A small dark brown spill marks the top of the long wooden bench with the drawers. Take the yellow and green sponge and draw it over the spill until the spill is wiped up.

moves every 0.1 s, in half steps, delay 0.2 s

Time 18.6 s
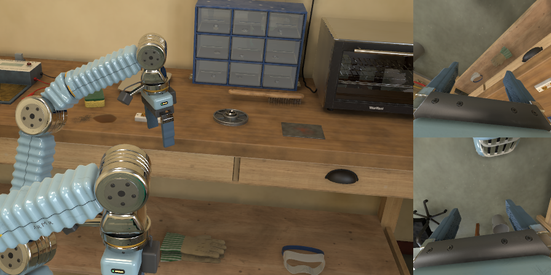C527 R474643387500600500509500600094e405624384 L474642536509599512450494587094e402626524

L454492597506462494500
L450492597506462492500
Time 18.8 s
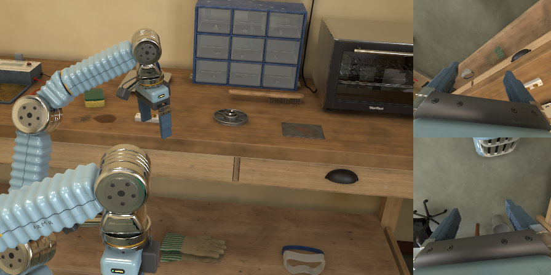C527 R474643387500600500509500600094e405624384 L469641549509598515436494577094e398627526

L446492597508462493500
L444492595508462495500
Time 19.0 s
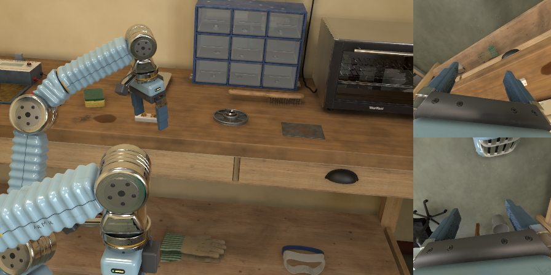C527 R474643387500600500509500600094e405624384 L464641559509598518426494567094e395627528

L440494594508462495500
L436494592508462495500
